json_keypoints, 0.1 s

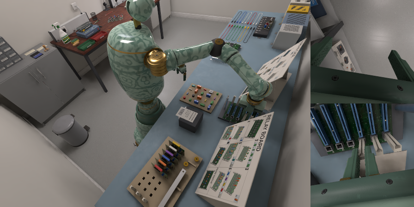R 406 -585 919, 0 0 -100, 52 -86 0, 11. L 398 105 706, 0 0 -100, 0 100 0, 110. Base. Camera -166 -869 1697, 16 62 -77, 89 -42 -15
{"right": {"points": [405.7, -585.0, 1038.9, 397.6, -572.1, 918.9, 413.7, -598.6, 918.9]}, "left": {"points": [398.2, 105.0, 825.9, 398.1, 170.0, 705.9, 398.1, 40.0, 705.8]}, "base": [0.0, 0.0, 0.000]}

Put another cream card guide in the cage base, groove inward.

{"right": {"points": [406.1, -585.4, 1035.3, 399.3, -574.4, 915.3, 412.9, -596.8, 915.4]}, "base": [0.1, 0.0, 0.000]}
